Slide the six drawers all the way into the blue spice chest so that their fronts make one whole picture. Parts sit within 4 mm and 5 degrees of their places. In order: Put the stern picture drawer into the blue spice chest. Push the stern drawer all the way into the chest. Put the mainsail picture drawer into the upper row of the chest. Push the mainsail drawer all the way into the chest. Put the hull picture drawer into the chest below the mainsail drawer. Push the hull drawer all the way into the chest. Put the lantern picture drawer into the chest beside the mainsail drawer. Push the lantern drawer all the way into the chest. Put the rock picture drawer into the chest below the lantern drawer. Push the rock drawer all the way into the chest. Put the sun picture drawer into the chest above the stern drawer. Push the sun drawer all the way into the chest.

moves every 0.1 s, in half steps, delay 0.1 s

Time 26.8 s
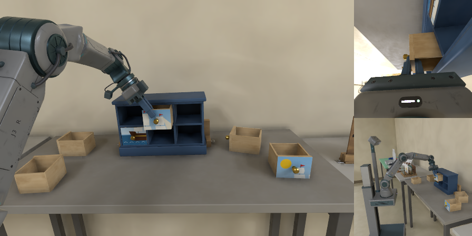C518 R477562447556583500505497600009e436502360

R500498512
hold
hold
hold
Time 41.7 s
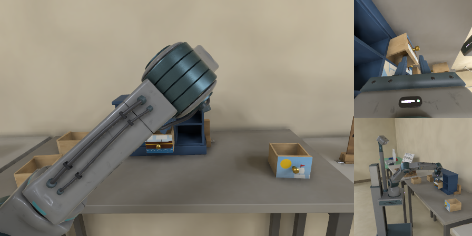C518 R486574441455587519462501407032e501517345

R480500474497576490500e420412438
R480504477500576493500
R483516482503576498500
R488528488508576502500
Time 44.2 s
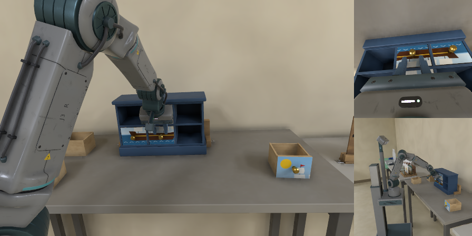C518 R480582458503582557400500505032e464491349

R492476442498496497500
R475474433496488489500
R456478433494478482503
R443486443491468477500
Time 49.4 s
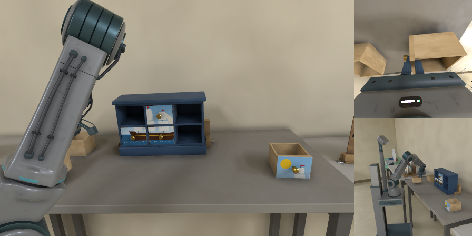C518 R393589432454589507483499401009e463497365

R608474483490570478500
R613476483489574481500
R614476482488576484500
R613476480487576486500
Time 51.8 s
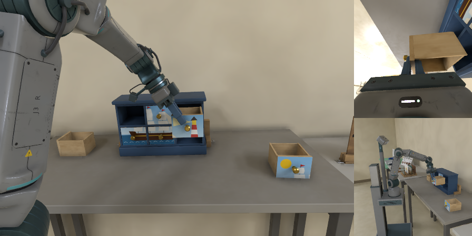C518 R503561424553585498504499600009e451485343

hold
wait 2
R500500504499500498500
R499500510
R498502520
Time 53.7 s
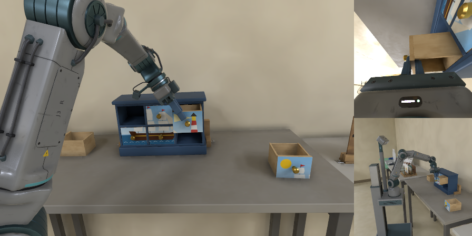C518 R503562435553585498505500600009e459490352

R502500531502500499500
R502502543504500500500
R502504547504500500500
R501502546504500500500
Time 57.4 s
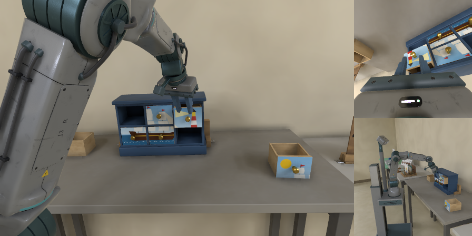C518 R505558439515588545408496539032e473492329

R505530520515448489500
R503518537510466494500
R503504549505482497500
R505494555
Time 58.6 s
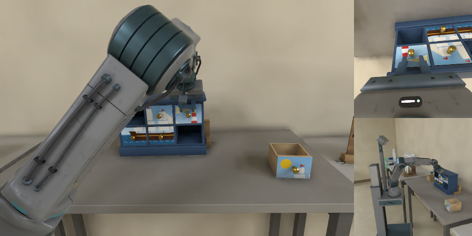C518 R507561457503582557400501505032e492506337

hold
R499496494
R498490480
R496482458e493490460
R490476443e487484445
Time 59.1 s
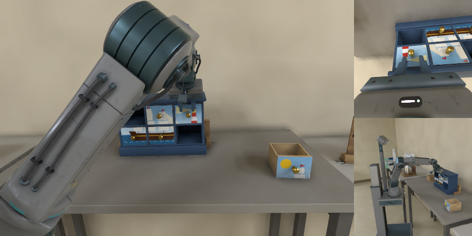C518 R507560456503582557400501505032e491505335

R472482444497502499500e472474449
R448490454496502498500
R419504476494502494500
R399516490494502494503
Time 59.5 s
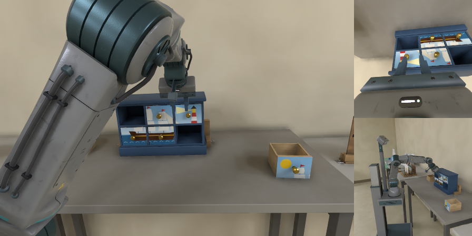C518 R499556444505583556400502506032e485500324

R385524502493502495500
R382526504493502495503
R380526505493502500500e429468530
R377526504494502501500e437476527
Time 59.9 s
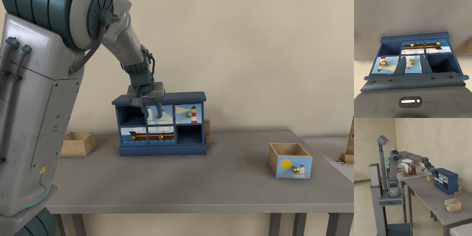C518 R474561444510585552401507508037e468489328

R378526506496500505500e440480528
R377526507497498506503e443484529
R380524512500498507500e447488533
R383524517502500508500e457492537
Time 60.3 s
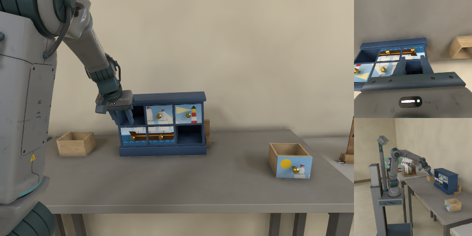C518 R447567446507587549400503507040e455485334

R385522525504498507500e471498545
R391522531504498507500e477504553
R397520537506500506500e480508558
R397520537506500503500e481512562
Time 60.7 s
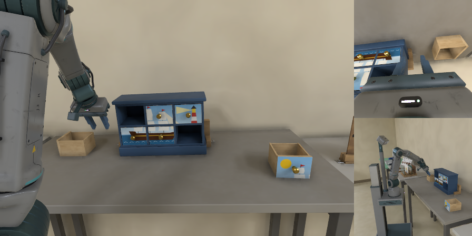C518 R423572452502586552400498507040e447484344

R393520539506498503500e479516568
R389522540505500501500e475522577
R385522542506500499500e468528584
R383522541505500497500e461534588
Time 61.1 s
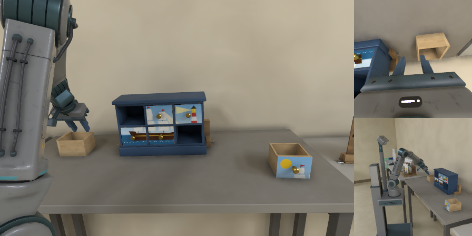C518 R400577460502583555400497507040e443488359

R389520540505502497500e454536585
R398520536505502497500e449538576
R418516530502502496500e455534558
R444510519502502496500e468526540
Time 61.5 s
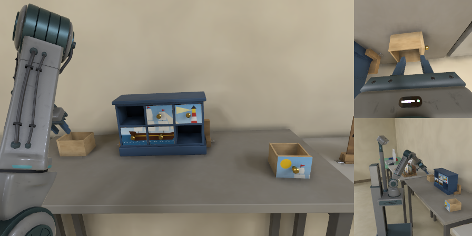C518 R377581468504582558400499509040e433495377

R469504511
hold
hold
hold
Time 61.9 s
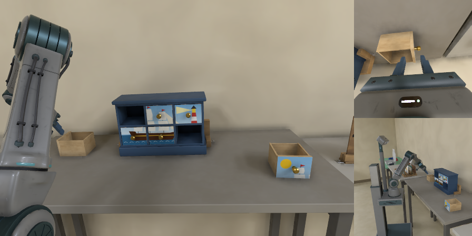C518 R372582471506581558400501509040e428499383

hold
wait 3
R502508503500498500500
R501520509
R502534520501498502500
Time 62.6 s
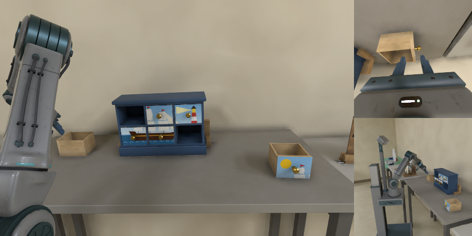C518 R372582471506581558400500509040e429499383

R502542527501498502500
R503544529
R501538525500498500500
R501526518
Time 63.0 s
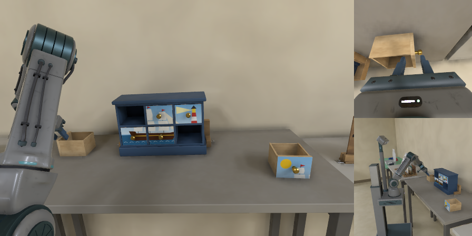C518 R372591476504581559400500508040e428504388

R503514512500500500460
hold
hold
R500500500
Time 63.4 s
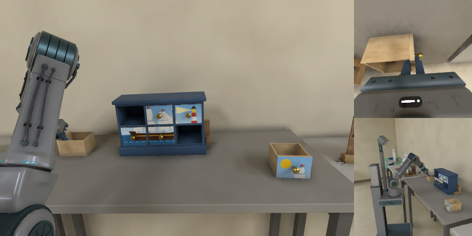C518 R372595479504581558400500507009e427507391

hold
R500492500
R502480499
R502458496
R505442488
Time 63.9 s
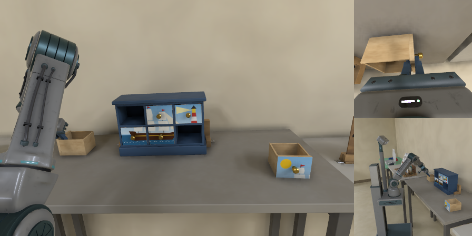C518 R372593479504581558400500507009e428506391

R514436469
R525440444e524454438
R536454419
R545472399
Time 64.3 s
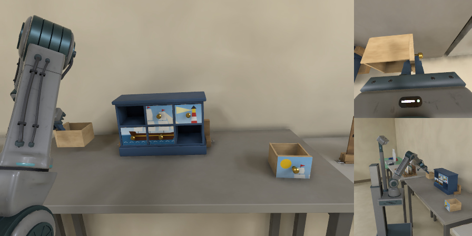C518 R375581472504581559400500507009e431498381

R550480387500498500500
R551484389500496500500
R543488410497492499500
R531492433497490499500
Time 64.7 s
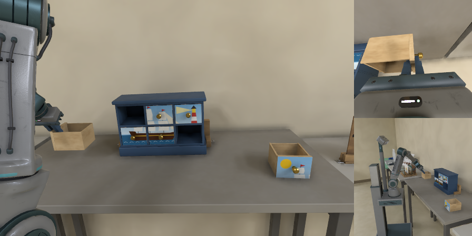C518 R384576453503581559400499506009e432485355

R525494444497488499500
R525496444499488498500
R530496452499484498500
R538496462500480500500
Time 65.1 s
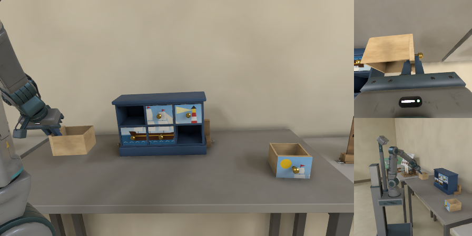C518 R391574436498581558400500497009e423481333

R540496465501478502500
R542496464500478500500
R551500472500476500500
R563502482500474500500
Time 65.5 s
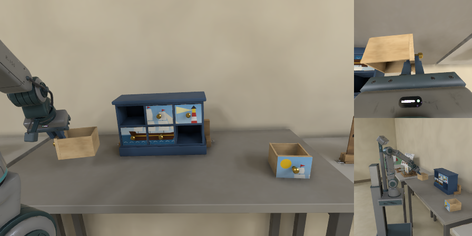C518 R399574428489581557402500482009e420481320

R573506485500472500500
R581506488500470500500
R593506489500466500500
R604508492502464499500
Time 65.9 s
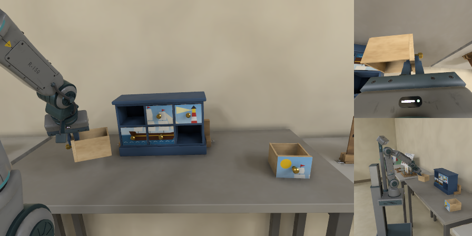C518 R414575425477581554408499462009e428481318

R613510492502460499500
R619510490501458497500
R620510492501458497500
R620510492502458499500
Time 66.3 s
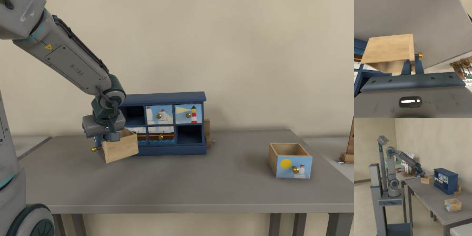C518 R438577422463581545422499437009e431481328

R620510492502456499500
R622512494500456500500
R622512494500458500500e565538603
R623512496502458499500
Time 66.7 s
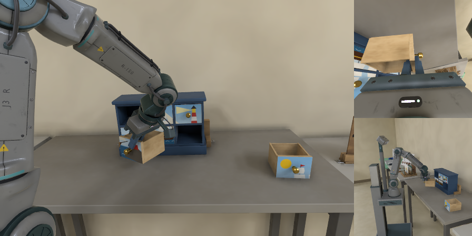C518 R464579421450581531447500415009e439485351

R623510496502458499500
R618510500500458500500
R613510503500462500500
R597508508502468499500
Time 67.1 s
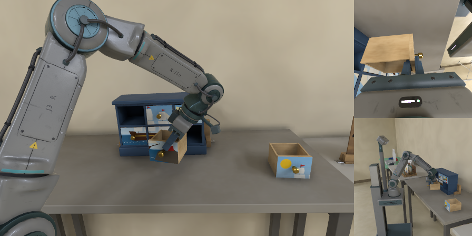C518 R491581420443581514476500403009e456496370

R572506516503476501500
R545504522503484501500
R521502520
R505498513500498500500
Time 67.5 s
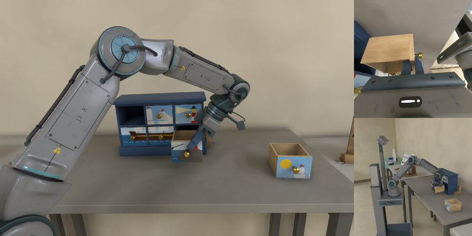C518 R507583423441581503495500400009e470508378

hold
R499500503
hold
hold
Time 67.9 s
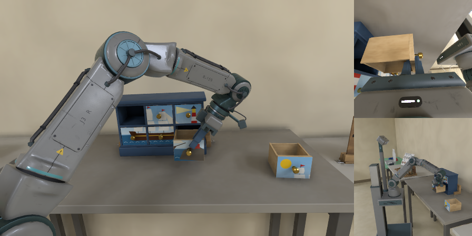C518 R508583425441581503496500400009e471510379

hold
R499498505e495502507
R500496512502500499500
R500496523501502497500
R502496527501502497500
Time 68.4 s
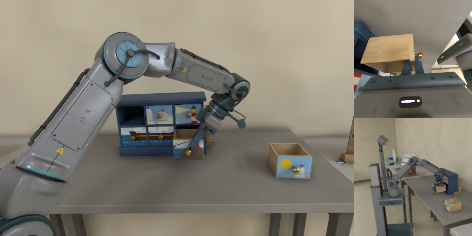C518 R508583426441581503496500400009e470510380

R502498531
R500500532
R502500536503500501500
R502500538504500500500
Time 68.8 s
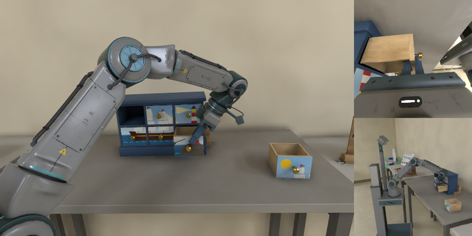C518 R508582431442582503495500400009e471513383

R502504543507500500500
R502506543509500499500
R503504533
R500500521504502500500
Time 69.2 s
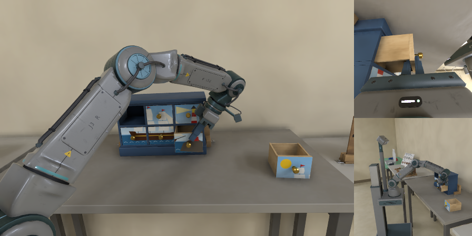C518 R508583441443582507495505400009e473517386

R501500509
hold
hold
hold
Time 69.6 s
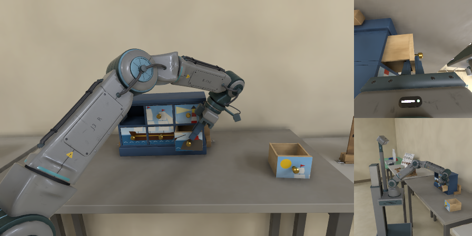C518 R509584444443582509494507400009e474518386

R500500500500500500523
hold
hold
hold
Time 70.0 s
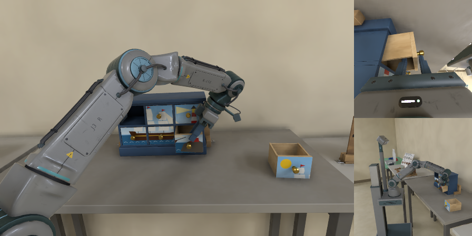C518 R509584444443582509494507400032e474518386

R502498499
R506490499
R512480497
R520468495499504498500
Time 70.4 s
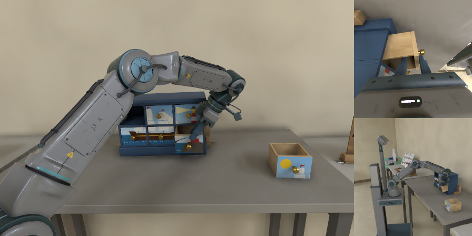C518 R510582444443582509494507400032e474518386

R523462491497512495500
R515466486493530492500e478470485
R504474484491546489500
R491486480489558485500
